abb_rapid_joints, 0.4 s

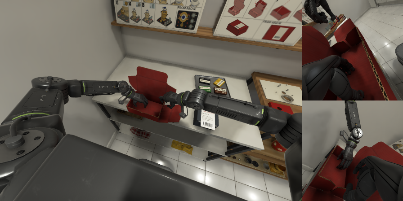R joints 73 32 -98 106 60 -28 11, 456 48 912, 10 21 -97, 30 93 23, 16, tips 14 20 91, 14 59 92, 5 37 62, -8 33 55, -18 33 50. L joints 61 55 -96 87 -65 35 112, 470 212 795, 1 -2 -100, -24 97 -2, 50, tips 13 -7 104, 18 -70 105, 3 -70 105, -10 -71 102, -23 -72 92. Torso joints 761. Base. Head 18 55. Camera 118 21 1421, 55 18 -82, 31 -95 0
T_ROB_R: MoveAbsJ [72.7,32.2,-98.5,105.7,60.3,-27.8,11.0], vmax, fine, tool0;
T_ROB_R: g_MoveTo 15.7;
T_ROB_R: Set_thumb [14.0,19.7,90.6];
T_ROB_R: Set_index [13.9,59.3,91.5];
T_ROB_R: Set_middle [5.5,36.8,62.2];
T_ROB_R: Set_ring [-8.5,33.4,55.2];
T_ROB_R: Set_little [-18.1,33.0,49.7];
T_ROB_L: MoveAbsJ [61.3,54.7,-96.4,87.0,-65.4,35.1,112.3], vmax, fine, tool0;
T_ROB_L: g_MoveTo 50.2;
T_ROB_L: Set_thumb [12.7,-7.1,103.6];
T_ROB_L: Set_index [17.9,-69.9,105.1];
T_ROB_L: Set_middle [3.0,-69.7,105.3];
T_ROB_L: Set_ring [-10.3,-70.6,101.9];
T_ROB_L: Set_little [-23.3,-71.5,91.9];
Set_torso [761.1];
Set_base [0.0,0.0,0.0];
Set_head [18.0,55.0];

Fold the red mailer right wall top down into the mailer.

T_ROB_R: MoveAbsJ [73.0,31.9,-98.7,105.1,61.2,-27.6,10.4], vmax, fine, tool0;
T_ROB_R: g_MoveTo 15.5;
T_ROB_R: Set_thumb [14.0,19.7,91.6];
T_ROB_R: Set_index [13.9,60.3,93.5];
T_ROB_R: Set_middle [5.5,36.8,63.2];
T_ROB_R: Set_ring [-8.5,33.3,55.2];
T_ROB_R: Set_little [-17.6,33.1,49.0];
T_ROB_L: MoveAbsJ [59.4,54.0,-95.4,85.0,-63.3,35.1,109.0], vmax, fine, tool0;
T_ROB_L: g_MoveTo 46.4;
T_ROB_L: Set_thumb [11.6,-11.5,105.0];
T_ROB_L: Set_index [17.9,-70.1,105.1];
T_ROB_L: Set_middle [2.9,-69.5,105.3];
T_ROB_L: Set_ring [-10.3,-70.4,101.9];
T_ROB_L: Set_little [-23.4,-71.6,91.8];
Set_torso [759.6];
Set_base [0.1,0.0,0.0];
